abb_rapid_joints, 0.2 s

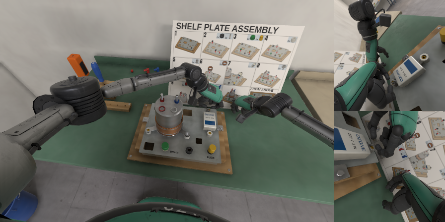R joints 39 54 -54 98 37 -49 13, 538 -259 35, 12 -23 -97, 88 47 0, 31, tips 15 24 124, 24 70 126, 6 70 125, -10 40 66, -22 39 59. L joints 70 10 -82 65 86 -49 -47, 526 -111 74, 17 0 -99, 1 100 0, 7, tips 17 -31 106, 18 -62 108, 7 -43 74, -10 -40 66, -21 -39 60. Torso joints 308. Base. Head 8 48. Camera 105 11 558, 61 9 -78, 14 -99 -1
T_ROB_R: MoveAbsJ [39.1,54.4,-54.2,98.0,37.4,-48.7,12.8], vmax, fine, tool0;
T_ROB_R: g_MoveTo 31.1;
T_ROB_R: Set_thumb [15.3,23.7,124.4];
T_ROB_R: Set_index [24.0,69.7,125.8];
T_ROB_R: Set_middle [6.1,69.8,125.0];
T_ROB_R: Set_ring [-10.0,40.1,66.2];
T_ROB_R: Set_little [-21.6,39.4,59.4];
T_ROB_L: MoveAbsJ [70.3,9.9,-82.4,64.9,86.1,-49.0,-46.8], vmax, fine, tool0;
T_ROB_L: g_MoveTo 6.5;
T_ROB_L: Set_thumb [17.4,-31.2,106.4];
T_ROB_L: Set_index [18.1,-62.2,108.0];
T_ROB_L: Set_middle [6.7,-43.1,74.3];
T_ROB_L: Set_ring [-9.8,-40.0,66.0];
T_ROB_L: Set_little [-21.0,-38.8,59.5];
Set_torso [308.3];
Set_base [0.0,0.0,0.0];
Set_head [8.1,48.1];

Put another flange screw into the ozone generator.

T_ROB_R: Set_thumb [15.0,23.4,124.5];
T_ROB_R: Set_index [24.0,70.3,125.8];
T_ROB_R: Set_ring [-10.0,40.1,66.0];
T_ROB_R: Set_little [-21.5,39.1,59.4];
T_ROB_L: MoveAbsJ [70.1,9.8,-82.4,64.8,86.1,-48.8,-46.9], vmax, fine, tool0;
T_ROB_L: g_MoveTo 6.3;
T_ROB_L: Set_thumb [17.4,-31.0,106.5];
T_ROB_L: Set_index [18.0,-62.3,108.0];
T_ROB_L: Set_middle [6.7,-43.1,74.4];
T_ROB_L: Set_ring [-9.9,-40.0,66.1];
T_ROB_L: Set_little [-20.7,-38.8,59.6];
Set_base [0.0,-0.1,0.0];
